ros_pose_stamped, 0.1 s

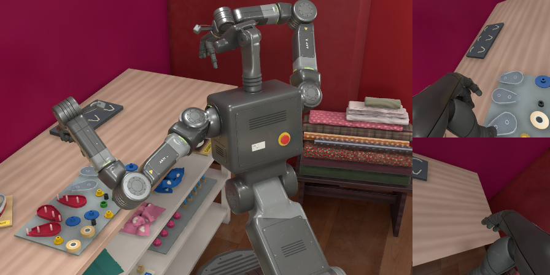R 434 -22 1098, 0 0 -100, 100 0 0, 96, tips 15 -12 123, 21 106 124, 4 106 125, -13 107 122, -28 104 102. L 193 570 996, 0 -13 -99, -100 5 0, 42, tips 15 -8 125, 15 -85 126, 6 -44 75, -10 -40 66, -21 -39 60. Base. Camera -1387 873 1941, 78 -37 -51, -44 -90 -1
right_pose: {position: {x: 0.4343, y: -0.0225, z: 1.0980}, orientation: {x: -0.707, y: -0.707, z: 0.001, w: 0.000}}
right_gripper: {position: 0.0960}
right_thumb: {thumb_x: 0.0149, thumb_y: -0.0120, thumb_z: 0.1231}
right_index: {index_x: 0.0211, index_y: 0.1056, index_z: 0.1242}
right_middle: {middle_x: 0.0039, middle_y: 0.1063, middle_z: 0.1253}
right_ring: {ring_x: -0.0125, ring_y: 0.1067, ring_z: 0.1216}
right_little: {little_x: -0.0282, little_y: 0.1043, little_z: 0.1022}
left_pose: {position: {x: 0.1931, y: 0.5703, z: 0.9963}, orientation: {x: 0.688, y: -0.723, z: 0.046, w: 0.045}}
left_gripper: {position: 0.0418}
left_thumb: {thumb_x: 0.0154, thumb_y: -0.0076, thumb_z: 0.1247}
left_index: {index_x: 0.0154, index_y: -0.0852, index_z: 0.1255}
left_middle: {middle_x: 0.0061, middle_y: -0.0436, middle_z: 0.0747}
left_ring: {ring_x: -0.0099, ring_y: -0.0402, ring_z: 0.0660}
left_little: {little_x: -0.0209, little_y: -0.0392, little_z: 0.0598}
base: {forward: 0.0000, left: 0.0000, turn_left: 0.000}

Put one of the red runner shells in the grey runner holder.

right_pose: {position: {x: 0.4344, y: -0.0224, z: 1.0986}, orientation: {x: -0.707, y: -0.707, z: 0.001, w: 0.000}}
left_pose: {position: {x: 0.1565, y: 0.6051, z: 0.9843}, orientation: {x: 0.678, y: -0.732, z: 0.047, w: 0.051}}
left_gripper: {position: 0.0419}
left_thumb: {thumb_x: 0.0153, thumb_y: -0.0076, thumb_z: 0.1247}
left_index: {index_x: 0.0154, index_y: -0.0854, index_z: 0.1255}
left_middle: {middle_x: 0.0061, middle_y: -0.0436, middle_z: 0.0748}
left_ring: {ring_x: -0.0107, ring_y: -0.0403, ring_z: 0.0663}
left_little: {little_x: -0.0205, little_y: -0.0392, little_z: 0.0599}
base: {forward: 0.0001, left: 0.0000, turn_left: -0.001}
